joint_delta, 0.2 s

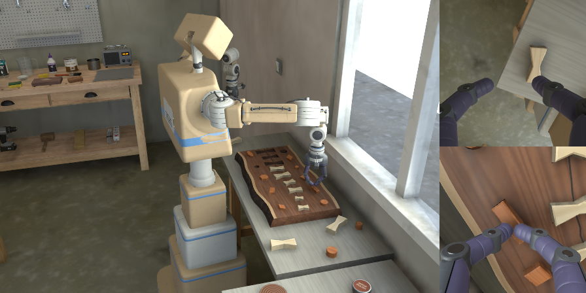R joints 95 33 -116 90 -67 4 -2, 416 -289 77, 0 -1 -100, -85 53 0, 0, tips 0 -8 146, 0 9 147. L joints 120 66 -123 124 -79 7 -105, 299 400 166, 0 0 -100, 34 -94 0, 40, tips 0 29 146, 0 -28 147. Torso joints 598. Base. Camera -384 -1566 996, 26 85 -45, 95 -31 -4

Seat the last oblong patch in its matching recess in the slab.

R471508551490464480758501t500502499i500496498 L500500500500500499500501t500500500i500500500 B500500500
